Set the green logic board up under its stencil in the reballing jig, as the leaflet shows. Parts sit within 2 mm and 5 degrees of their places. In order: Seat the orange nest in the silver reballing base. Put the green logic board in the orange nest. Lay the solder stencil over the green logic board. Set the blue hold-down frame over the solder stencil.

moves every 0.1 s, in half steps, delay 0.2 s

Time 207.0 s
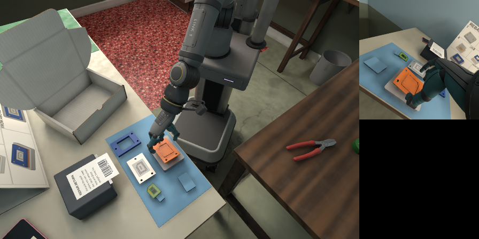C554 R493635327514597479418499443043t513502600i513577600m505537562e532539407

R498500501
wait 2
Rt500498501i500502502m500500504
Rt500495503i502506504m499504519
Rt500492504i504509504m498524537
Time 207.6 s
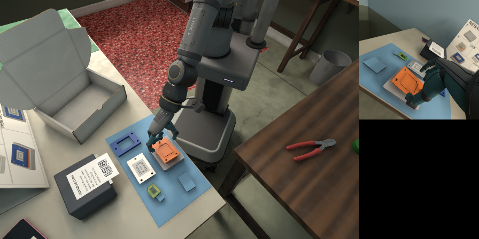C554 R493635328515596478418499443043t513501600i513578601m505537563e532539408

Rt500491503i504507502m498543536
Rt501494501i503502501m499543522
Rt500497500i502502500m500527506
Rt500499500m500516500
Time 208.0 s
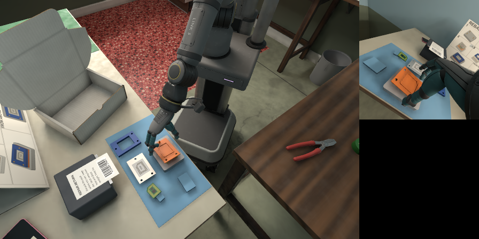C554 R493635328515596478418499443077t513491604i517587605m503574605e532539408

hold
hold
R501508497501500502500t500502501i500498501m500497500
R501514495502502503500t500508501i500492501m500492500
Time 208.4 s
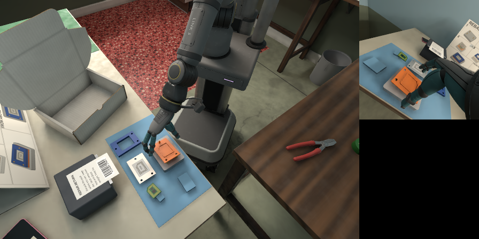C554 R493635328515596478418499443081t513490603i518589604m503589605e532539408

R503522493503502505500t500503501i500496501m500499500
R503522493503504505500t500504501m501500500
R501518495502502503500i500497500m500495500
R501514495t499503500i500495500m500495500
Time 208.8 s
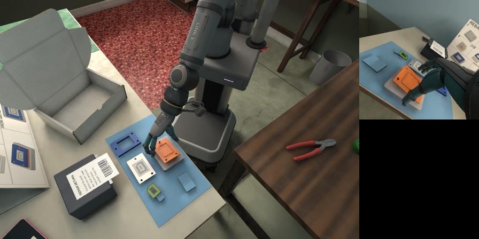C554 R493639327512597479418498443077t513495605i518584605m503586605e536541404

Rm500495500
Rt500503500
R498500501i500499500
Rt500499500
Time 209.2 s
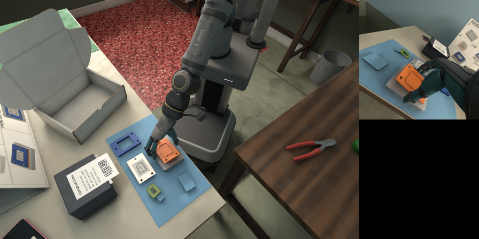C554 R494641326511597480417498444067t513499605i518579605m503579605e538543402

Rt500499500i500499500m500499500
Rt500501500i500498500
Rm500499500
Rt500499499i500501500m500501500
Rt500499500i499500500m500499500
Rt500500499i500497500m500497500
Rt500507500i500491500m500491500
Rt500511500i500489500m500488500
R500502500t500512500i500496500m500495500
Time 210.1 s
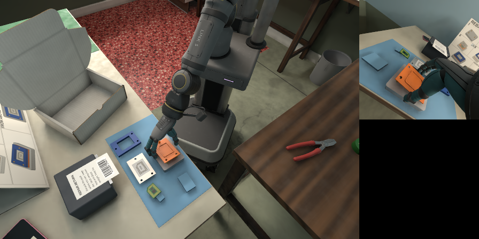C554 R494641326511597480417498444064t513499605i518576605m504577605e538543402

Rt500502500i500500499m500500499
R500500500i500498500m500499500
Rm500498500
hold
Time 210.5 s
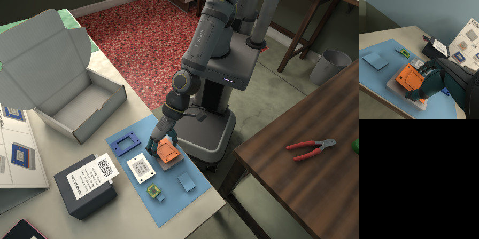C554 R494641326511597480417498444054t513505605i518571605m504572605e538543401

Ri500498500
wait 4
R500500500504500502500
R500498500507500503500
R499496498510498505500e467496511
R501494497510498505500
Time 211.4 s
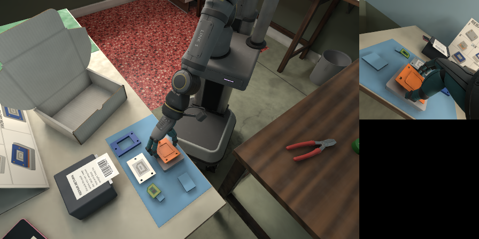C554 R494641326510598481417498444054t513505605i518571605m504571605e537543402

R501494497511498507500
R502494499512498504500t500503500i500497500m500498500
R502496499512500504500
R500496500512500504500
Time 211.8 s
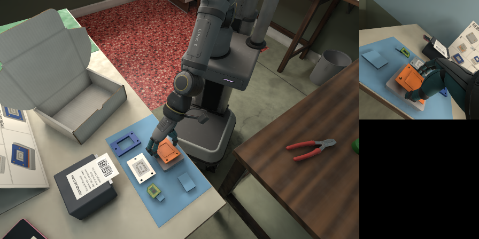C554 R494640326507599486418498443054t513504605i518571605m504571605e533542403

R500496500511500507500i500498500
R502496499511498507500
R502496499510498505500
R501496497510500505500
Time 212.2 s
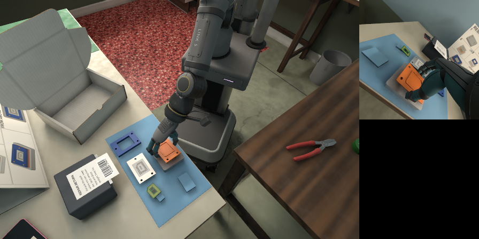C554 R494640326503600495418500443053t512505605i518570605m504571606e532543403

hold
hold
hold
hold
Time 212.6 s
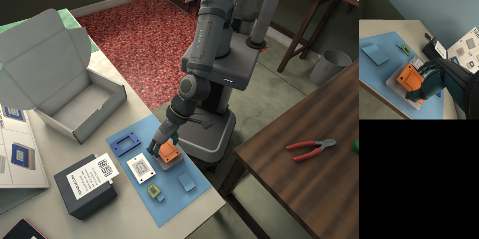C554 R494639326500600500418500442053t512505605i518570605m504571606e531543402

hold
Rt502503500
hold
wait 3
R498498501501502502500
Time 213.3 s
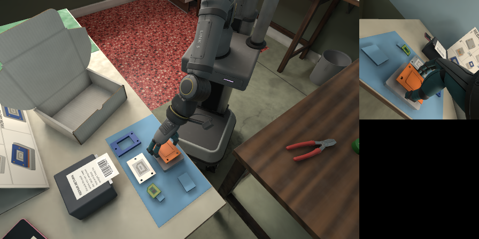C554 R494639326500600500418500442053t513505604i518570605m504571606e531543402

R497498499501504502500
hold
R499500498503504501500
R500500500504502502500
R500502500505502504500
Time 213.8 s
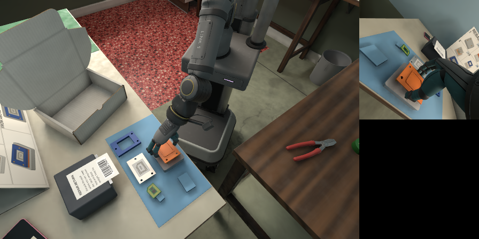C554 R494639326500600501417500444053t514505604i518570605m504571606e532544402

R502500499506500506500
R499500498506500506500
R499500498506500506500
hold
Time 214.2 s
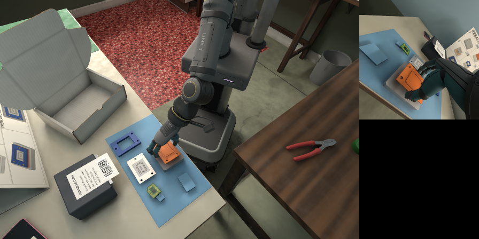C554 R494639326497600504417499444053t514505604i518570605m504571606e532544400

hold
R500500500t499503500m500498499
hold
hold
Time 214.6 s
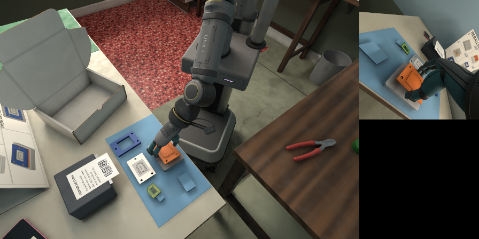C554 R494639326495600506417499445053t513505604i518570605m504571606e533545400

hold
hold
R498504501
R498508501
R498510501502498499500
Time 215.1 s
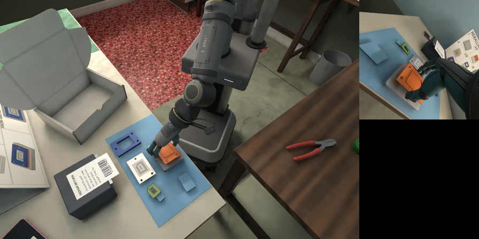C554 R494640326495600506417499445053t513504604i518570605m504571605e533545400

R500510500
hold
hold
hold
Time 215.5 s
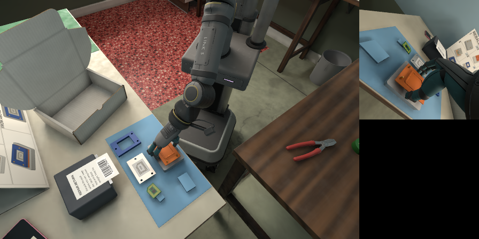C554 R494641326495600506417500444053t513504604i518570605m504571605e532546399

Rt501503500m500499500
Rt500501500i500499500
Rt500499500i500501500m500501500
Rt500499500i500502500
Rt500498500i500502500m500502500
Rt500497500i500503500m500503500
Rt500497500i500505500m500505500
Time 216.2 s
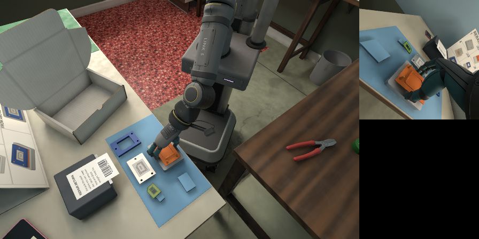C554 R494642326495600506417500444056t513503604i518572605m503572605e532546399

Rt500499500
R498500501i500503500m500503500
hold
R498498501
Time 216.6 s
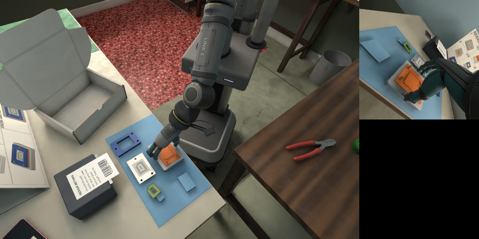C554 R494642326495600506417500444063t513501604i518577605m503577605e532546399

R498484501496500498500
R498470501492500495500
R498462501489500493500
R498464504489500493500
R498474501
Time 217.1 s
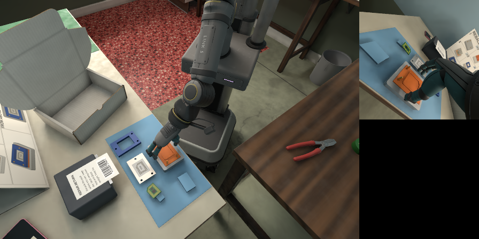C554 R494639326497600504417499444063t513501604i518577606m503577605e532544402

hold
hold
hold
R498500501
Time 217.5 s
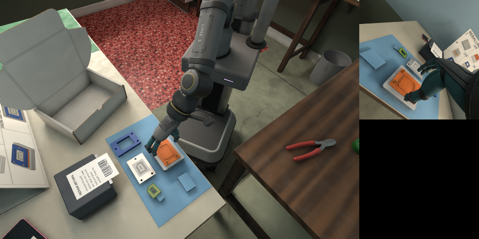C554 R494635326500600499417499444063t513501604i518577606m503577605e532542404

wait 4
Rt500499500i499502500m500495499
Rt500495500i498506500m500478492
Rt500491500i496509499m501466478
Rt500490499i496509498m501469465
Ri498506499m500482468
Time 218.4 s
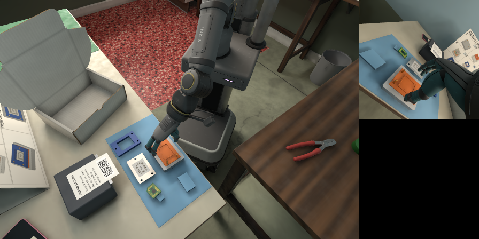C554 R494635326499600500417499444062t513499604i517580606m503569603e532542404

Rm500493484
Ri499500500m501498494
Ri499500500m501500496
R498500497499500498500t500502501i499497501
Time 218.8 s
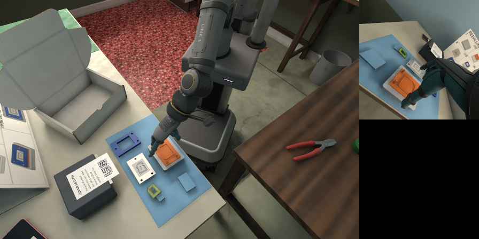C554 R494635326499600500417499444060t512490603i514588604m505537566e532542404

R495502484498498497500t500507501i499492500m500500498
R490506464493494492500t501510498i500488495
R483510433488488488500t500511494i500488489
R477514409483482484500i500490487
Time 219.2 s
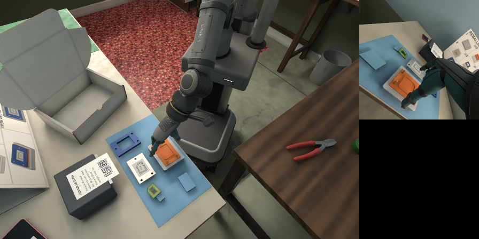C554 R494635324501600499418500443053t512493604i513581605m505537563e531543403

R475514396481480484500i500491491
R475514401479482485500t497498492i500497496
R481510423483486487500i500497499
R485506448488490491500t499500488i500498500
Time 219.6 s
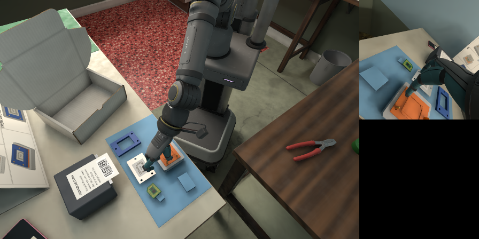C554 R491637311509599492423502436032t513508606i513568592m505537563e523550398

R492502475492494495500t499507492
R497500490t499501500i500498500m500500499
Rt500499499i500499500m500499500
Rt500502498m500499500
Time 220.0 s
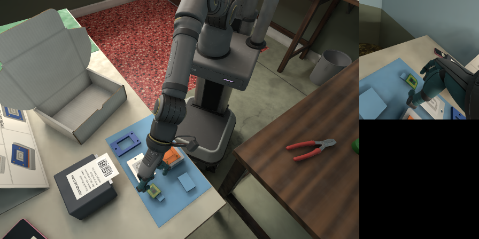C554 R488638299516598485428501431029t513509593i513565591m505537563e516558394

Rm500500501
Rt500504498m500501500
hold
Rt500502500
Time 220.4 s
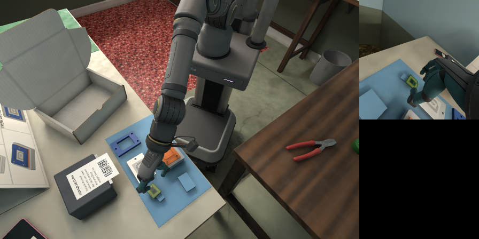C554 R488638299516597484428501431025t513513590i513564591m505537562e516558394

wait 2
R494512494
R488526488
R486544488
R489550490
R492544495
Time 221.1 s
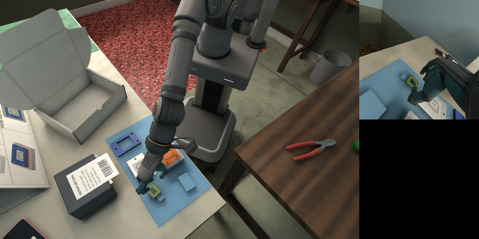C554 R488640298516597484428501431024t513514591i513564591m505537562e515560393

R498530497498500501500
R500516500
hold
hold
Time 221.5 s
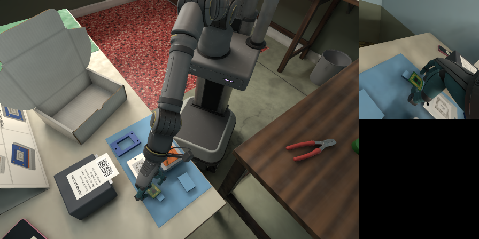C554 R486648297516597484428501431024t513514591i513564591m505537562e515565391

R498498501
hold
Rt500501500i500497500
Rt501507500i501492500
Rt502511500i502488500
Ri501489500
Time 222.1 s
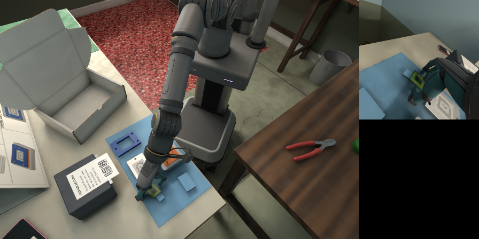C554 R486649297516597484428500431022t513515591i514562591m505537562e515565390

Rt501501500i500500499
Rt499498499i500498498m500500499
R500498500t499498498m500500497
R500482500t500501499i501495499
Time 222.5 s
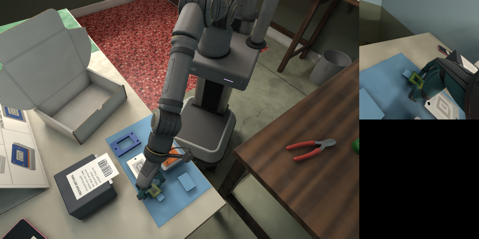C554 R486649297516597483428500431015t514519592i514557592m505537562e515565390

R502462503t500503499i500497499m500500497
R506444525505504504500i500497499m500500497e507452524
R515442552511508507500t500502499
R524456586516512511500
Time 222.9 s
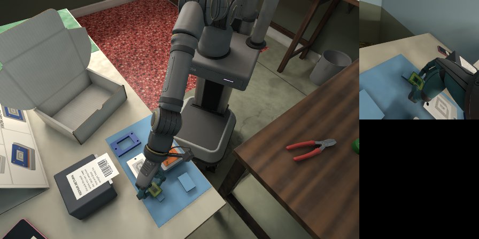C554 R486646297516597483428500431016t514518591i514556591m505537559e515564391

R532478607521516515500
R531494617522518517500
R530502611519518516500
R521514581514512512500
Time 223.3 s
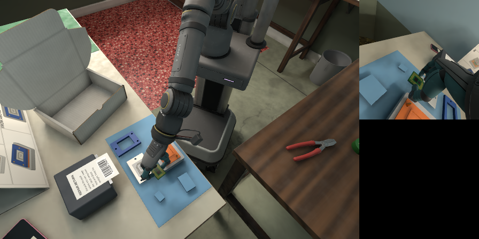C554 R491638312507599492423501437015t514519591i514557592m505537557e526548399

R512522547
R502520520
R500512507503502501500
hold
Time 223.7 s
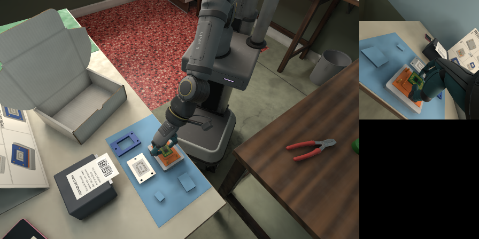C554 R494640325500600499419500442015t514519591i514557592m505537557e532544401

R500500500
hold
hold
hold
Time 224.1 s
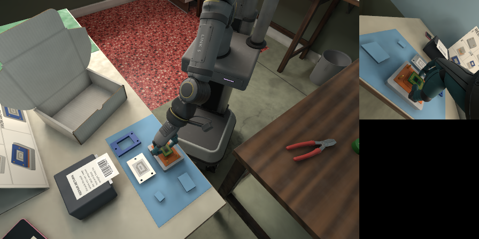C554 R494642326500600500418500443015t514519591i514557592m505537557e533544400

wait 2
R496508500497498507500
R496514500495496510500
R500514500495496510500
R503506501
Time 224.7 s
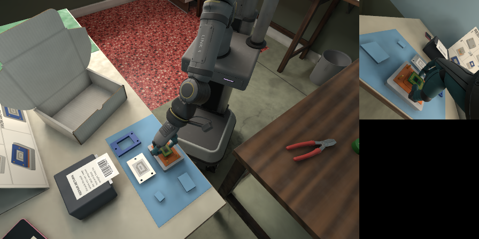C554 R493643326497600499419497442015t514519591i514557592m505537557e535545399

hold
hold
R500500500
hold
